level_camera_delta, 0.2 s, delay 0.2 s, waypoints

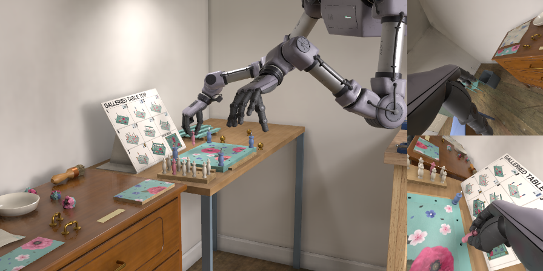R -50 502 2184, 0 100 0, -92 0 -39, 7, tips 15 35 124, 21 58 125, 5 56 126, -12 43 55, -28 40 51. L 115 288 1340, -5 93 -35, 77 26 58, 96, tips 15 12 123, 26 -105 124, 5 -106 125, -16 -106 122, -40 -102 103. Base. Camera 604, 0 23 97, 100 1 0

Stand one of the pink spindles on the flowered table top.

R500503505500501500493t501512496i500494498m500495498r500500500l500500500 L500500500 B500500500
